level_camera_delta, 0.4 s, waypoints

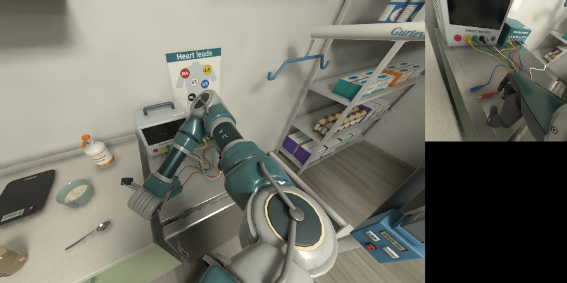R -190 581 284, -22 97 11, 46 0 89, 24, tips 16 20 106, 16 74 108, 6 44 74, -10 41 66, -21 39 60. Base. Head -53 44. Camera 1472, 0 70 71, 100 0 0

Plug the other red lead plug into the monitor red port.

R489535523500498500492t501505500i501493500m500500499r500500500l500500500 B500500500
